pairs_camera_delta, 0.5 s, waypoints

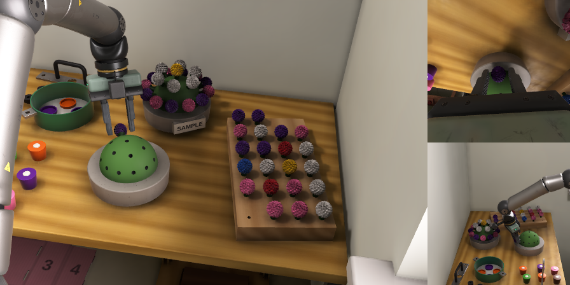R -208 -34 1071, 6 93 36, 94 -17 28, 38. Camera 736, 4 -78 -62

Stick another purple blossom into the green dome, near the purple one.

position x=+19 y=-41 z=-13 rotation rx=+2.5 ry=-2.4 rz=+0.7
